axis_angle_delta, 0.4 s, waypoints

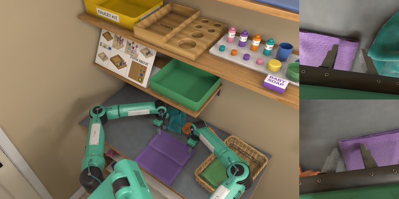R 639 17 34, -6 6 -100, -100 -1 6, 48. L 639 251 36, -5 -8 -100, 100 1 -5, 48. Base. Camera -182 -349 1362, 54 45 -71, 62 -79 -4

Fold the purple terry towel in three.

right position: -0.1 0.1 -1.4
left position: 0.0 0.0 -1.5
base: 0.0 -0.1 0.0
